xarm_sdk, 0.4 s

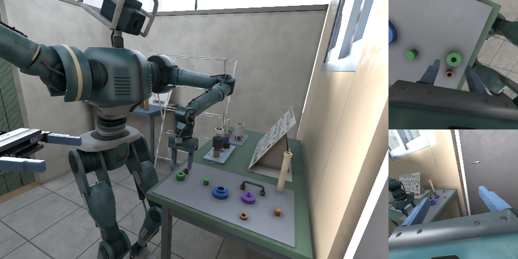R 320 -362 264, 82 57 -4, 57 -82 0, 110. L 324 60 64, -1 -1 -100, -97 -23 1, 58. Base. Camera 759 -516 458, -53 79 -31, 82 57 7
right.set_servo_cartesian([320.3, -361.7, 264.0, 178.7, -87.8, 36.2])
right.set_gripper_position(850)
left.set_servo_cartesian([324.1, 60.3, 63.8, 179.4, -0.3, -76.9])
left.set_gripper_position(446)
base.move(0.0, 0.0, 0.0)

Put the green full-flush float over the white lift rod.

left.set_servo_cartesian([323.9, 56.7, 33.5, 179.4, -0.3, -76.9])
